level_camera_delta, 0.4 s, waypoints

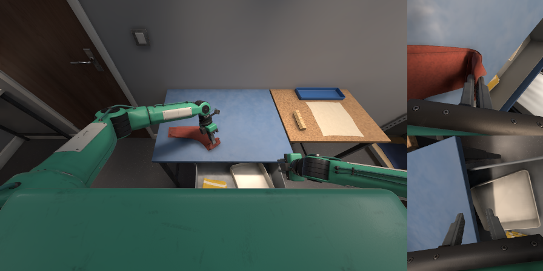R 379 643 235, -1 92 39, 1 39 -92, 39. L 52 670 387, 30 86 -42, 50 -52 -69, 5. Base. Head 0 57. Camera 907, 0 84 54, 100 0 0

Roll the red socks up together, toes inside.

R500500500500500500500 L486524521473500479514 B500500500
